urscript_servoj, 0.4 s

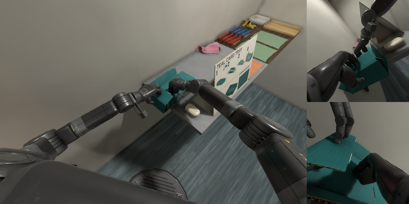R joints 60 11 -75 53 81 -29 -26, 611 39 816, 16 20 -97, 58 77 25, 0, tips 13 46 120, 24 50 126, 3 51 125, -13 51 122, -27 53 110. L joints 20 39 -40 109 22 -32 22, 498 114 872, 43 -26 -87, -74 45 -50, 47, tips 15 -15 125, 21 -77 125, 4 -78 125, -12 -79 122, -28 -81 109. Torso joints 329. Base. Head 14 52. Camera 71 19 1412, 58 15 -80, 24 -97 0
servoj([1.0526, 0.1975, -1.3051, 0.9263, 1.4061, -0.5060, -0.4456]) # right
rq_move(255) # right
set_thumb([0.013, 0.046, 0.120]) # right
set_index([0.024, 0.050, 0.126]) # right
set_middle([0.003, 0.051, 0.125]) # right
set_ring([-0.013, 0.051, 0.122]) # right
set_little([-0.027, 0.053, 0.110]) # right
servoj([0.3509, 0.6830, -0.6925, 1.9094, 0.3829, -0.5588, 0.3843]) # left
rq_move(129) # left
set_thumb([0.015, -0.015, 0.125]) # left
set_index([0.021, -0.077, 0.125]) # left
set_middle([0.004, -0.078, 0.125]) # left
set_ring([-0.012, -0.079, 0.122]) # left
set_little([-0.028, -0.081, 0.109]) # left
set_torso([0.329])
set_base([0.000, 0.000, 0.0000])
set_head([0.2454, 0.9089])

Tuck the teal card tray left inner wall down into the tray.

servoj([1.0461, 0.1928, -1.3054, 0.9143, 1.4149, -0.5108, -0.4570]) # right
set_thumb([0.012, 0.044, 0.121]) # right
set_index([0.024, 0.052, 0.126]) # right
set_middle([0.003, 0.052, 0.126]) # right
set_little([-0.027, 0.054, 0.110]) # right
servoj([0.3993, 0.6779, -0.7222, 1.8937, 0.4183, -0.6234, 0.3735]) # left
rq_move(125) # left
set_index([0.021, -0.079, 0.126]) # left
set_middle([0.004, -0.079, 0.125]) # left
set_little([-0.027, -0.081, 0.109]) # left
set_base([0.000, 0.000, -0.0005])
